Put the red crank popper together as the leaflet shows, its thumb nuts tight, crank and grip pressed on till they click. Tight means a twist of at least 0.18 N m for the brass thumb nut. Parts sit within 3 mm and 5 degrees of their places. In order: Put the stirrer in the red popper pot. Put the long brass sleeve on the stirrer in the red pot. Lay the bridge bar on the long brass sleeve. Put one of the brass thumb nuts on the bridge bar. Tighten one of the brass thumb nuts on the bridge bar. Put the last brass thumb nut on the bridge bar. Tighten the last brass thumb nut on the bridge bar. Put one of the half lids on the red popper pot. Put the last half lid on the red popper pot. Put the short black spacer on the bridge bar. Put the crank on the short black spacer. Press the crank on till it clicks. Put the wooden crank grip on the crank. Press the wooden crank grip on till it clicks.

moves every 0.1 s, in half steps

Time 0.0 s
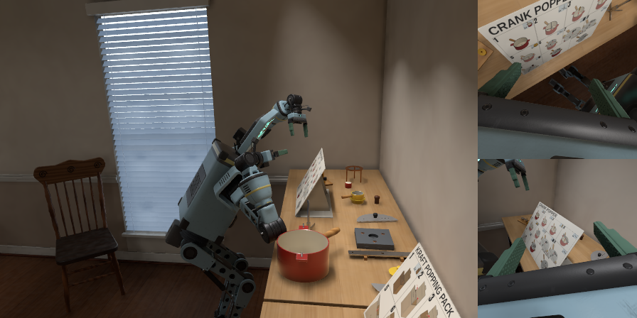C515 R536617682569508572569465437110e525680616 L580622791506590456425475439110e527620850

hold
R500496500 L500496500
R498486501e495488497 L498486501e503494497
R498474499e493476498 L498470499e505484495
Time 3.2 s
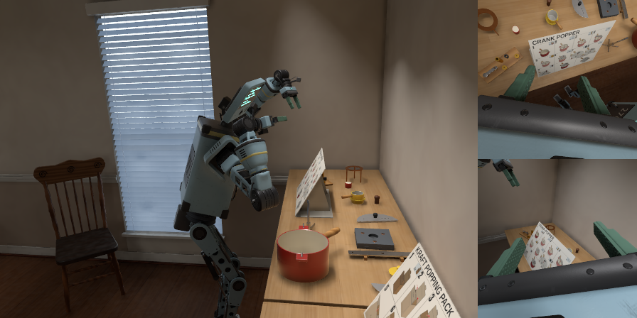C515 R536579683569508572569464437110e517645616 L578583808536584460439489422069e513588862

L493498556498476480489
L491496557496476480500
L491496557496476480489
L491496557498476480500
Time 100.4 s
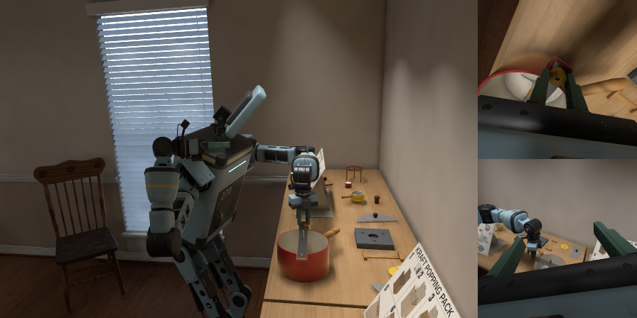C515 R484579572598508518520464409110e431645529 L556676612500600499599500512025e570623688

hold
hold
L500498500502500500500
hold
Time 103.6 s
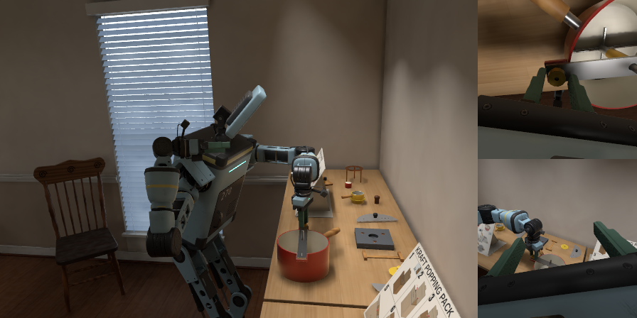C515 R484579572598508518520464409110e431645529 L556676612500600500458500409036e570624688

L500500500500404498500
L500500500500440500500
hold
hold
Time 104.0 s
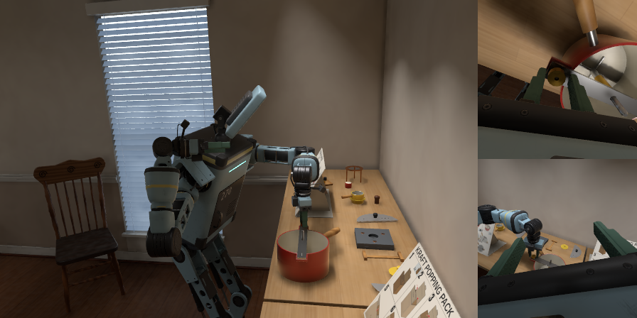C515 R484579572598508518520464409110e431645529 L556676612500600500503500400036e570624687

L500500500500500500481
hold
hold
hold
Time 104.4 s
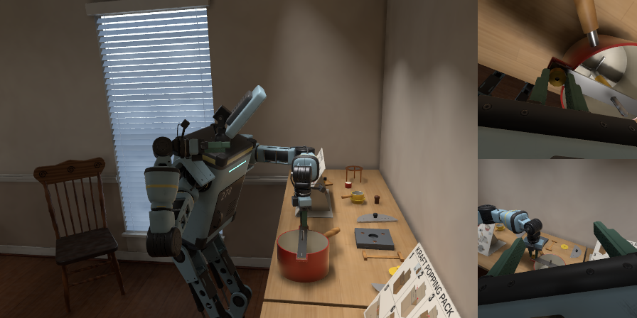C515 R484579572598508518520464409110e431645529 L556676612500600500503500400025e570624687

L500500498500508500500
L500500498500542500491
L500500498500580500500
L500500498502598500500
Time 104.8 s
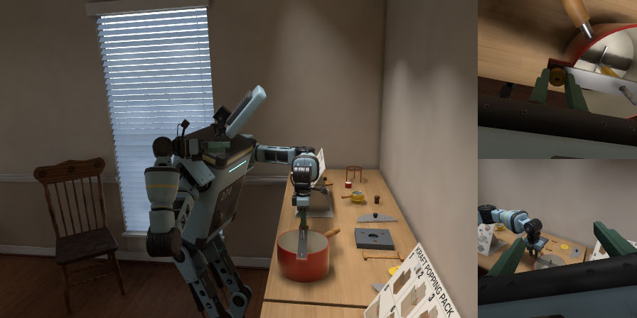C515 R484579572598508518520464409110e431645529 L556676612500600500473500404025e570624688

L500500498502600500500
L500500500502602500500
L500500500502602500500
L500500500502600500500
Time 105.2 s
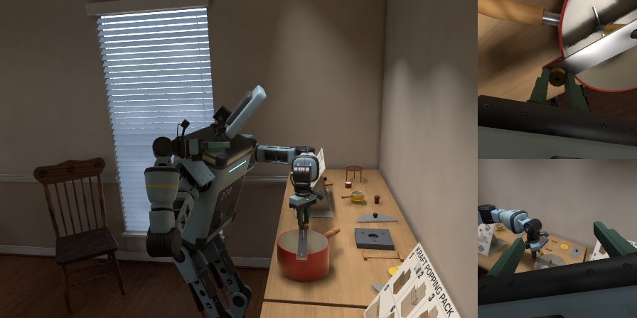C515 R484579572598508518520464409110e431645529 L556676612500600500413500450025e570624688

L500500500502600500500
L500500500504600500500
L500500500504600500500
L500500500502600500500
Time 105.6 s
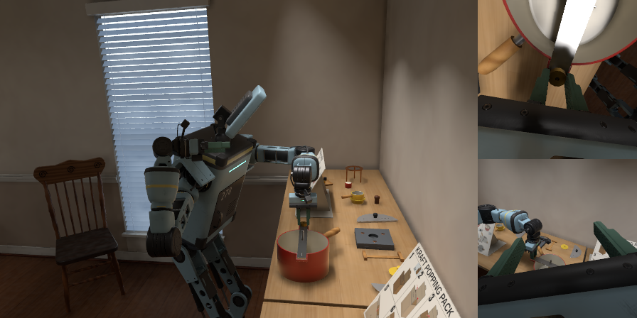C515 R484579572598508518520464409110e431645529 L556676612500600500401500514025e570623688

L500500500502600502500
L500500500502600502500
L500500500502600502500
L500500500502600502500
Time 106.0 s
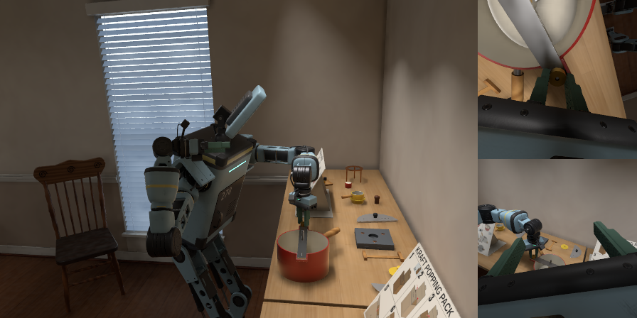C515 R484579572598508518520464409110e431645529 L556676612500600500438500578025e570623688

L500500500502600502500
L502500498502602500500
L502500498502594500500
L502500498502558500500
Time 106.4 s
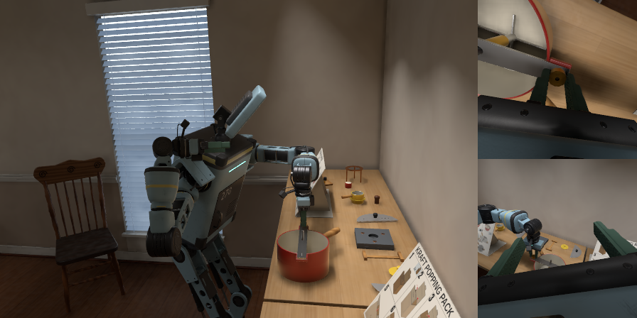C515 R484579572598508518520464409110e431645529 L556676612500600499516501599025e570624688

L502500498502522500500
hold
hold
L500500498500502500513
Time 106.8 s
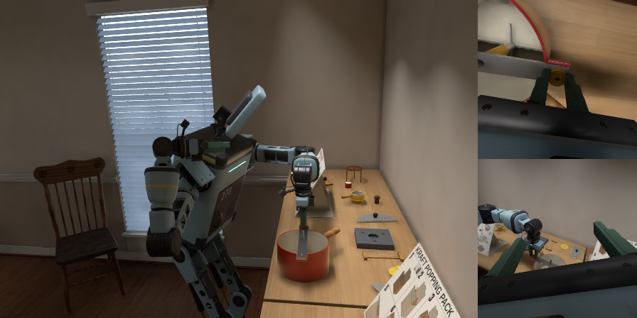C515 R484579572598508518520464409110e431645529 L556676612500600500525500597025e570623688

hold
hold
hold
L500500502500494498500
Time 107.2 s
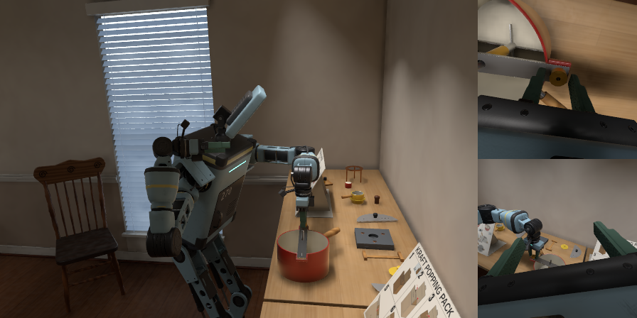C515 R484579572598508518520464409110e431645529 L556676612500600500525500597038e570624687

L500500500500462498500
L502500500500428500500
L500500500498412500500e500494500
L500500500498410500500
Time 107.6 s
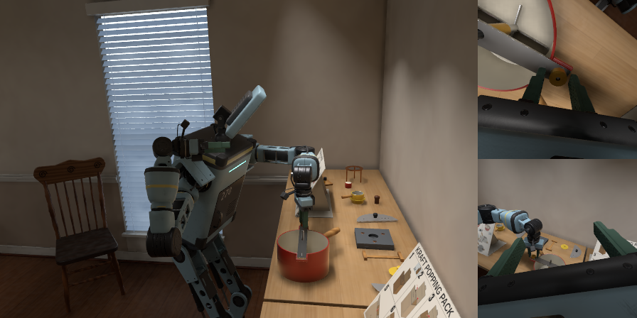C515 R484579572598508519520464409110e431645529 L556676612500600500480500598038e570623688

L500498500498410500500
L500500500500410500500
L500500500500410498500
L500500500498410498500
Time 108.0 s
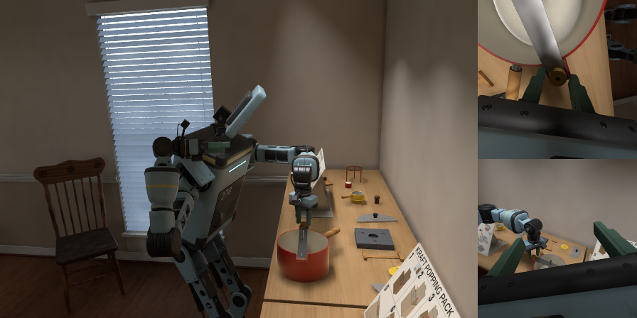C515 R484579572598508518520464409110e431645529 L556676612500600500423500563038e570623687

L500500500498410498500
L500500500498416500500
L500500500500448500500
hold
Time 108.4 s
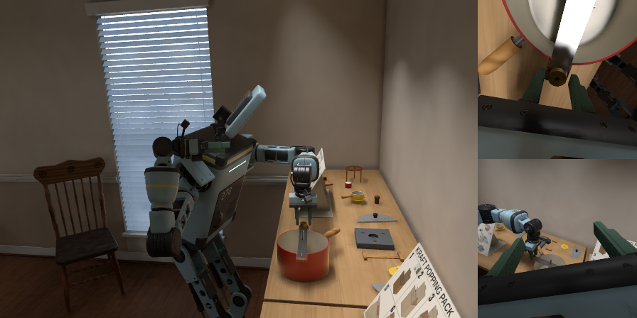C515 R484579572598508518520464409110e431645529 L556676612500600500401500512038e570623688

hold
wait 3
L500502500
hold
hold
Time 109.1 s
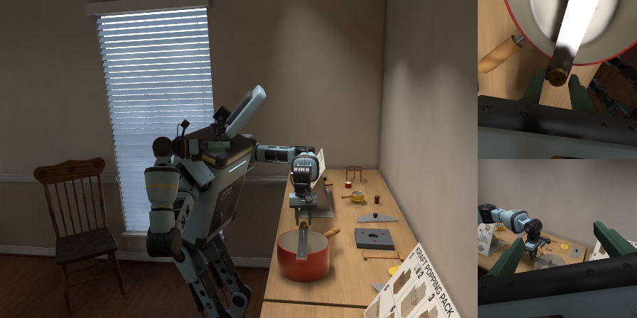C515 R484579572598508518520464409110e431645529 L556676612500600500401500512038e570623687

hold
L500466500
L500430500
L498406500
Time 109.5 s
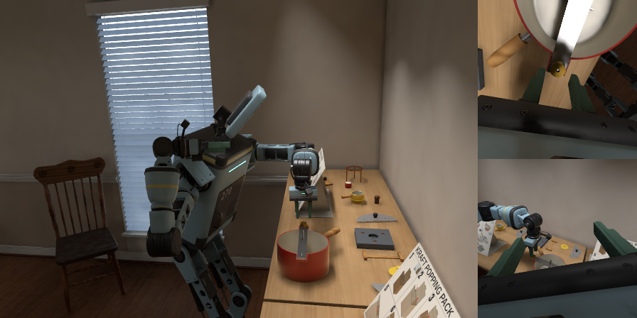C515 R484579572598508518520464409110e431645529 L556668612500600500401500512038e570619687

L498400502
L500394504
L502398510498498500500e490424510
L508412534496492498500e500428540
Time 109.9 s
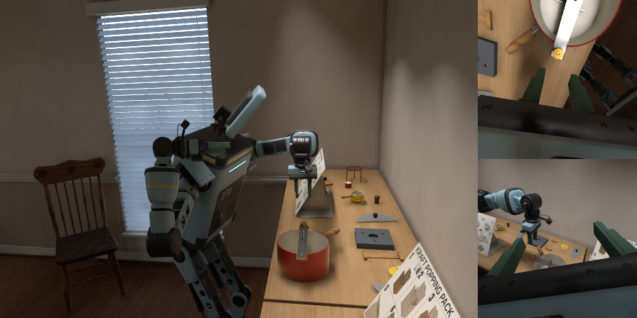C515 R484579572598508518520464409110e431645529 L557643614501600499401501510038e568605688

L517430564494486496500e513444572
L525460586492484494500e521464592
L529486598492482494500
L529498600492480494500
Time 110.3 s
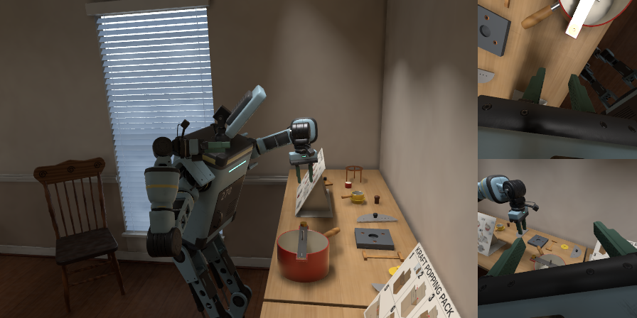C515 R484579572598508519520464409110e431645529 L562636633506600493400506497038e572597707

L529500600490480492500
L529500602490482492500
L529500602492480494500
L529500602492480494500
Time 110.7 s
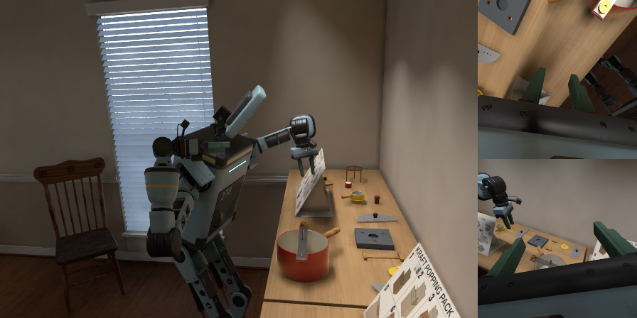C515 R484579572598508519520464409110e431645529 L569636655513598487402511481038e574600733

L529500602490480494500
L529500602490480494500
L529500602492480492500e461516608
L529500602492482492500
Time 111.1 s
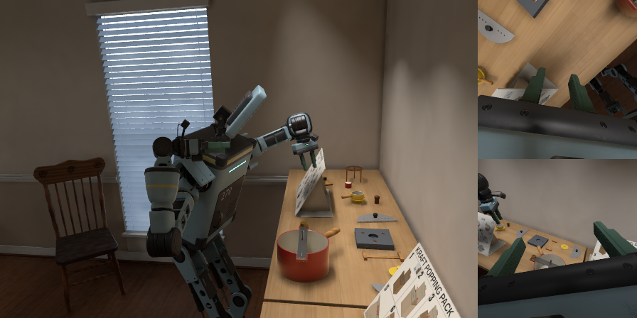C515 R484579572598508519520464409110e431645529 L576636678521596482407514466038e568605758

L529498602492482494503
L529498602492480494500
L531500602490480492500
L531500602490480492500
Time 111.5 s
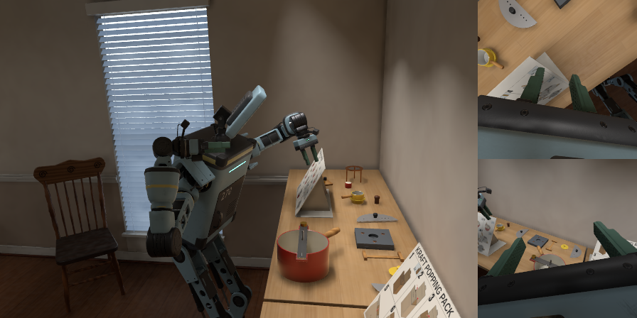C515 R484579572598508519520464409110e431645529 L582636700529593478414516451041e555612780

L529500602492480494500
L529500602492480494500
L529498602490480492500
L529498602490480492500
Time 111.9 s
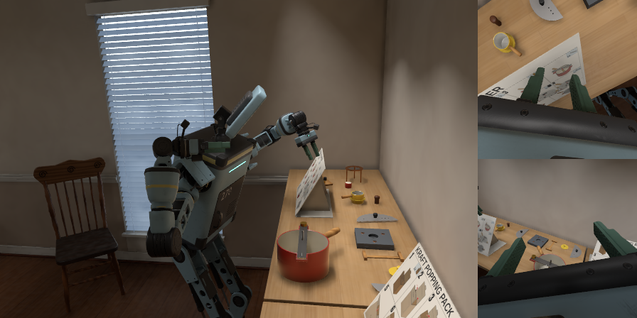C515 R484579572598508519520464409110e431645529 L589635723537590477423516438041e538619795

L529500604490480492500
L531500602490480492500
L529500602492482492500e438526525
L529498602492480494500
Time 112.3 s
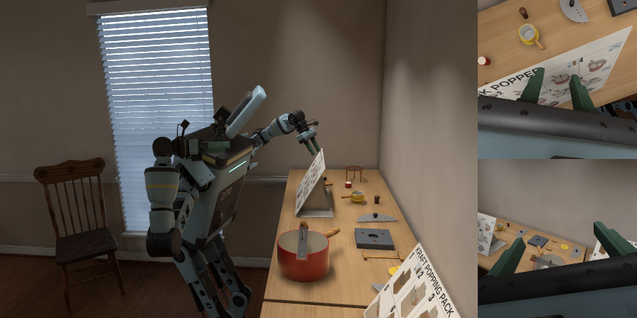C515 R484579572598508519520464409110e431645529 L596635745546586477434515426041e521624802

L531498604490480492500
L529500604490480492500
L529498604490480492500e462516508
L529498602490480492500e474516504
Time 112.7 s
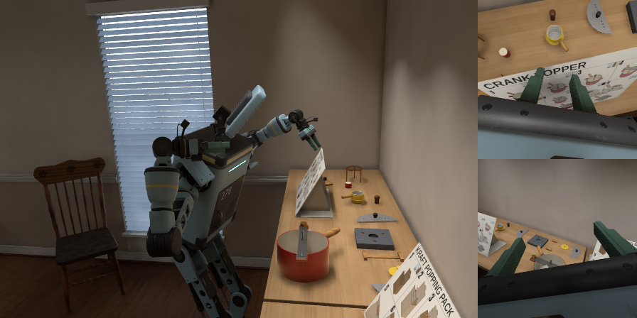C515 R484579572598507519520464409110e431645529 L603634768554581477447512416041e512628805

L531500604492480492500e482512502
L531500604492480492500e484506502
L529498604490480492500e494506500
L529498604490480492500
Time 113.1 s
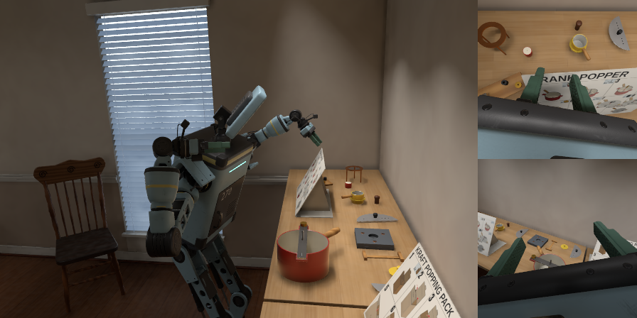C515 R484579572598508519520465409110e431645529 L609635791561577480461508408041e508630805

L529500604490480492503
L529496604492480492500
L529504602492480492500e516500498
L527526594492480494500e518502498
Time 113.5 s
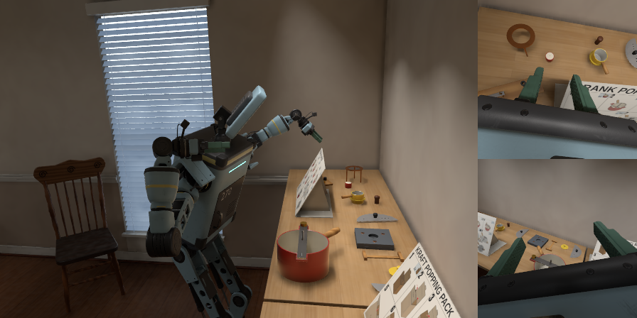C515 R484579572598507519520464409110e431645529 L616635814568571484475502403044e511630805

L525552580492484494500e506508498
L516580552496490496500
L508594524498494498500
L504604506
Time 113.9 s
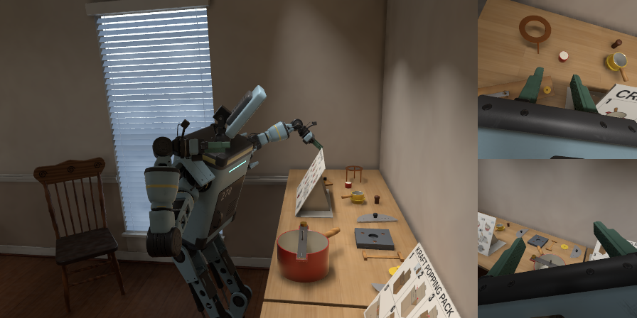C515 R484579572598508518520464409110e431645529 L619653824570570487482500402044e510632805

Re500502500 L502606500e482526500
L500608498e488526498
L502606498e492522496
L500604500e500522496
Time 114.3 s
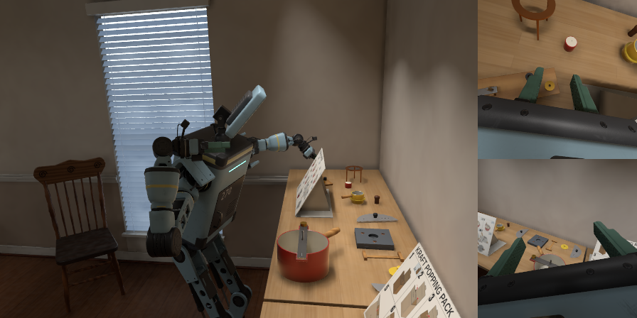C515 R484579572598508518520464409110e431645529 L619677824570570487482500402044e508637805

L500596500e504524494
L500582500e506520494
L500562500e506520494
L500536500502500500500e502512496
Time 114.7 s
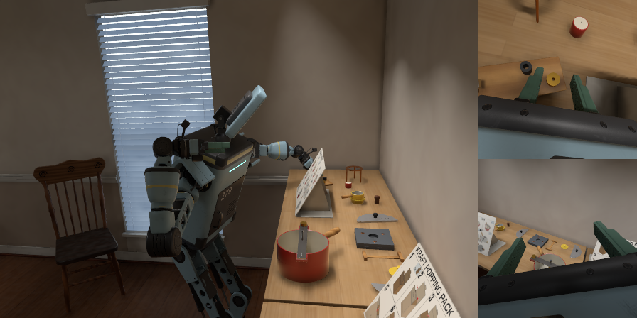C515 R484579572598508518520464409110e431645529 L619693824570570487482500402044e509642804

hold
L500498498500500500500
hold
L500500500
hold
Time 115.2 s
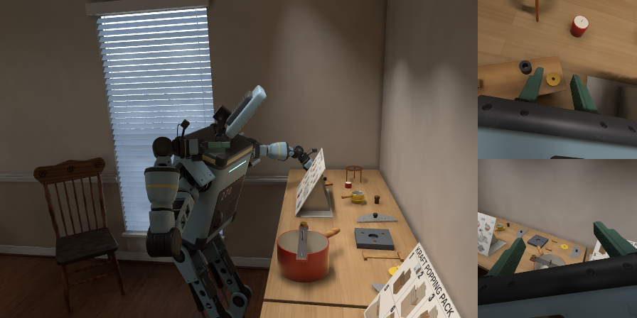C515 R484579572598508518520464409110e431645529 L619694824571570487482500402044e509642803

L504508500
L514524498
L518534498
L516534500
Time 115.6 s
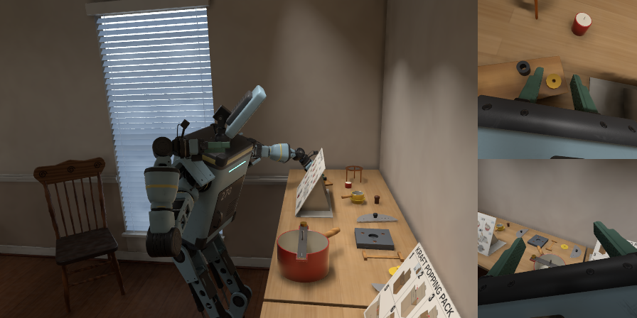C515 R484579572598508518520464409110e431645529 L621697823571570487482500402044e513643803

L510530500
L504528500
L500522500
hold
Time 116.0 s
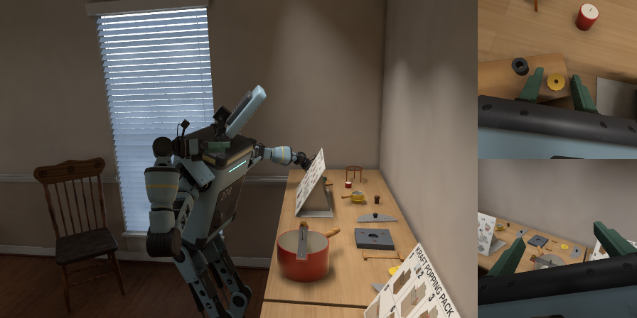C515 R484579572598508519520464409110e431645529 L623704823571570487482500402044e516644801

hold
hold
L500500500500500500460
L500500500500500500460
L500500500500500500460
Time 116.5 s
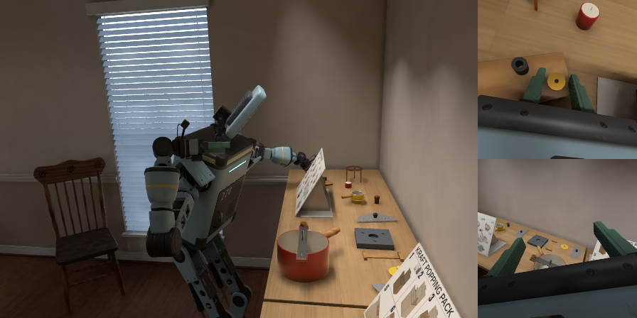C515 R484579572598508518520464409110e431645529 L622704823571570487482500402031e516644801

L500500500500500500469
hold
hold
L500490500
L500474500
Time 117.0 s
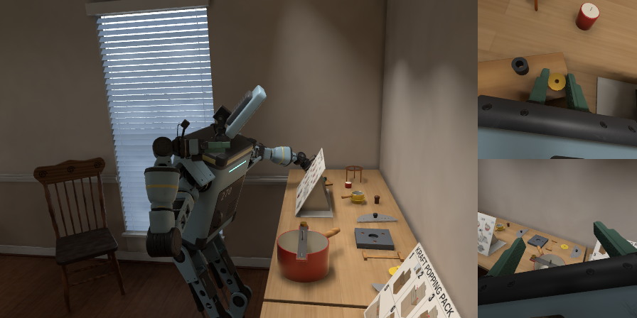C515 R484579572598508518520464409110e431645529 L622704824571570487482500402027e516644802

L500462500
L498460500
L500470500
hold
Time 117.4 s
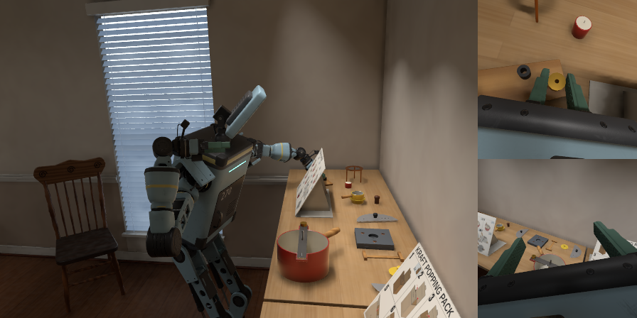C515 R484579572598508518520464409110e431645529 L622696824571570487482500402027e514641803

hold
L500500500
hold
L498480500
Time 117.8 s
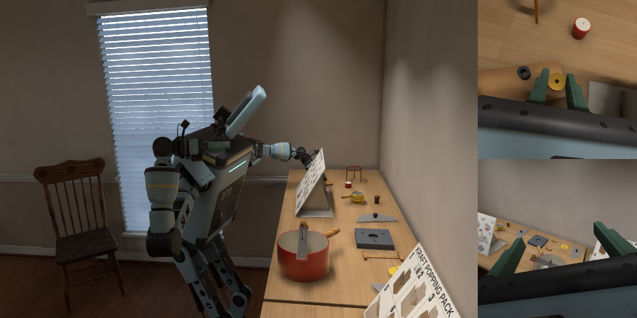C515 R484579572598508518520464409110e431645529 L622695823571570487482500402027e514641803

L500450500e490490504
L500422500e486488504
L498406500
L498398500
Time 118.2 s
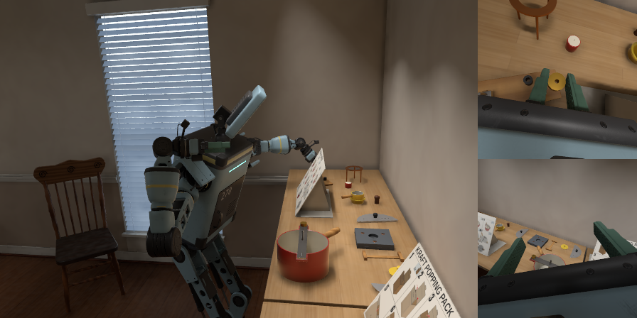C515 R484579572598508518520464409110e431645529 L622677824571570487482500402027e511637804

L500394500
L500394500e508482502
L500394498e512486500
L500396488e514484502
